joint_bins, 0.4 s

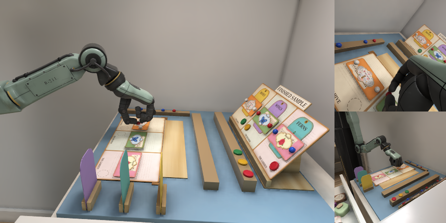R joints 4 0 115 4 -77 -5, 572 -2 52, 3 1 -100, 100 2 3, 0, tips 22 42 128, 24 68 131, 8 53 81, -13 50 72. Torso joints 616. Camera 440 -684 378, 30 88 -37, 95 -31 4

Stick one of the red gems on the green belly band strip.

132 128 126 131 130 124 0 128 128 128 128 128 128 128 128 128 128 128 128 128
